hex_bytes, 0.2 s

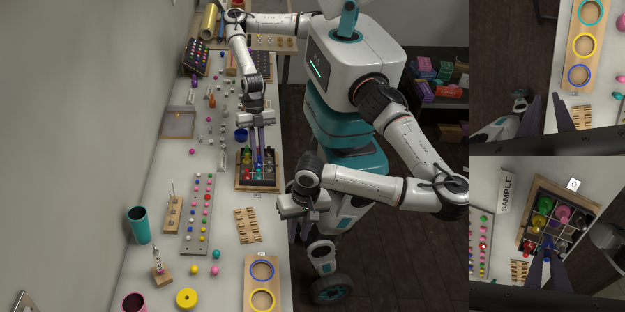R 83 937 989, 9 91 -41, 98 0 22, 14. L 174 906 637, 0 100 0, -98 0 -22, 25. Base. Camera 1029, 0 69 73, 100 0 0

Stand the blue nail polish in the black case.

84880089F800800800FFC800800800800800800CDE800800800
